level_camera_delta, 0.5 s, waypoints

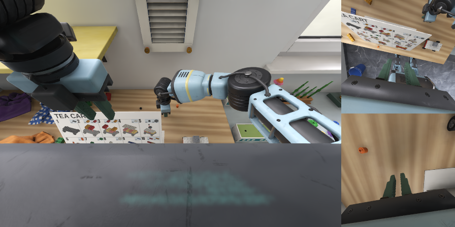R -31 569 370, 0 100 0, 12 0 -99, 14. L -162 219 142, 0 100 0, 100 0 0, 35. Base. Head 0 57. Camera 622, 0 84 55, 100 0 0

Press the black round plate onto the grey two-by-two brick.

R499500501500500500500 L499500501500500500500 B535571500 E500499
